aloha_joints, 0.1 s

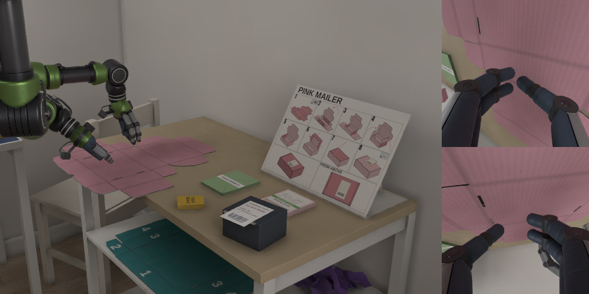R joints -58 -5 87 -49 -97 -15, 415 17 865, 67 9 -74, -2 99 10, 29, tips 0 -24 145, 12 23 146, -12 23 146. L joints -7 15 73 -7 -82 -86, 573 98 866, 5 -55 -83, 12 83 -54, 3, tips 0 10 145, 12 -9 147, -12 -9 146. Torso joints 756. Base. Camera -353 -1401 1481, 62 70 -35, 75 -66 0
[-0.125, 0.255, 1.273, -0.127, -1.424, -1.495, 0.02, 0.000, 0.010, 0.145, 0.012, -0.009, 0.147, -0.012, -0.009, 0.146, -1.015, -0.089, 1.526, -0.861, -1.688, -0.259, 0.23, 0.000, -0.024, 0.145, 0.012, 0.023, 0.146, -0.012, 0.023, 0.146, 0.756, 0.000, 0.000, 0.000]

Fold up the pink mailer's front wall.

[-0.123, 0.277, 1.231, -0.126, -1.410, -1.495, 0.02, 0.000, 0.010, 0.145, 0.012, -0.009, 0.147, -0.012, -0.009, 0.147, -0.999, -0.078, 1.507, -0.860, -1.674, -0.268, 0.24, 0.000, -0.024, 0.145, 0.012, 0.023, 0.146, -0.012, 0.023, 0.146, 0.756, -0.046, -0.007, 0.006]
